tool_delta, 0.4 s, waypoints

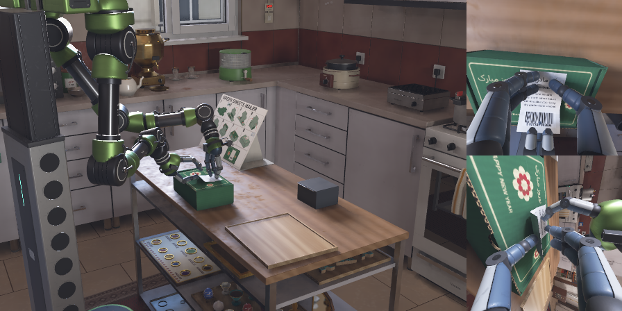R -146 714 1942, 81 42 41, 37 -91 19, 17, tips 0 -18 145, 12 17 147, -12 17 147. L -76 735 1977, 3 100 2, 46 0 -89, 14, tips 0 16 144, 12 -15 145, -12 -16 145. Base. Camera 1631, 0 32 95, 100 0 0

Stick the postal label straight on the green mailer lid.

R500500499500500500501t500499501i500500500m500501500 L474500497500500500507t500504501i500497501m500497501 B500500500
